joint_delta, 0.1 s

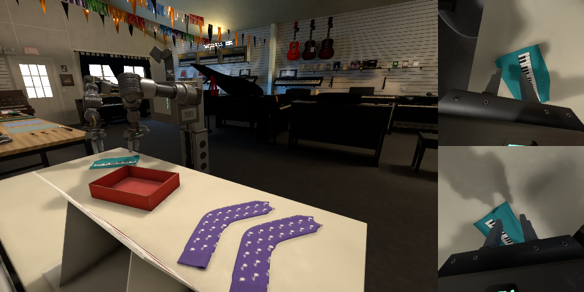R joints 103 11 -117 96 -63 10 47, 530 -97 867, 2 4 -100, -80 -60 -3, 37. L joints 102 9 -110 129 -64 -10 139, 380 53 870, 9 -14 -99, 92 38 3, 37. Torso joints 687. Base. Camera 836 1248 1254, -67 -68 -30, -71 71 -2

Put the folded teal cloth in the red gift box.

R492507519522488478614503 L505523491473514530376503 B500500500
